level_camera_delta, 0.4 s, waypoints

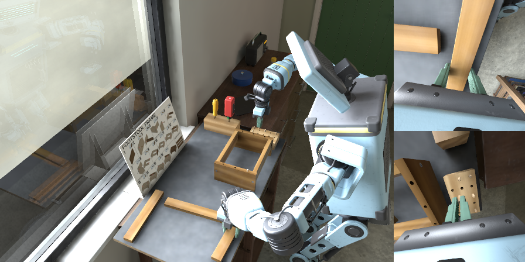R 285 1114 1439, 0 100 -1, 45 0 89, 6. L 97 1217 859, 0 100 0, 87 0 -49, 41. Base. Camera 2078, -2 62 78, 100 4 0

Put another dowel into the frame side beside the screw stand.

R510455425501500499494 L500500500500500500490 B500500500
